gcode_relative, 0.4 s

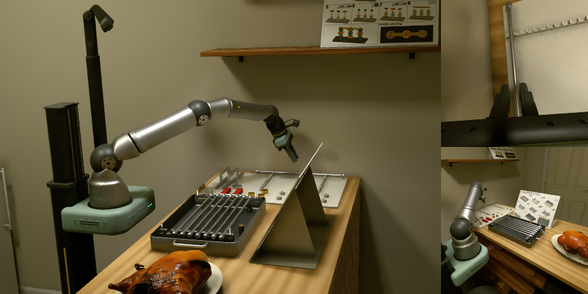R 621 561 95, 43 20 -88, -1 -97 -23, 17. Base. Camera 1052 -1711 690, -31 92 -23, 95 31 -4

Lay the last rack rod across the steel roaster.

G91 G1 X11.2 Y9.9 Z-46.7
